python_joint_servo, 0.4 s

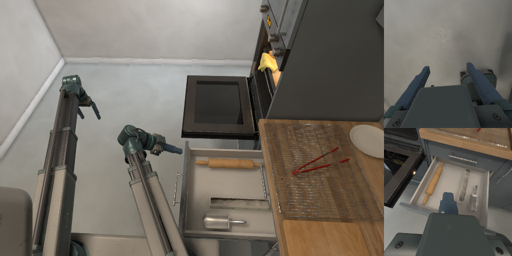R joints -27 31 35 -50 -101 99, 508 -136 1009, 17 -75 -64, -97 -22 0, 0. L joints 16 152 190 0 -90 -16, 767 372 922, 1 0 -100, -1 -100 0, 80. Torso joints 672. Camera -52 -231 1854, 63 4 -77, 5 -100 -1
right.servo_j([-0.472, 0.031, 0.035, -0.864, -1.759, 1.733])
right.gripper.move(0.000)
left.servo_j([0.276, 0.152, 0.190, 0.006, -1.564, -0.282])
left.gripper.move(0.080)
torso.move(0.672)

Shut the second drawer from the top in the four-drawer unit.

right.servo_j([-0.564, 0.046, 0.051, -0.846, -1.844, 1.808])
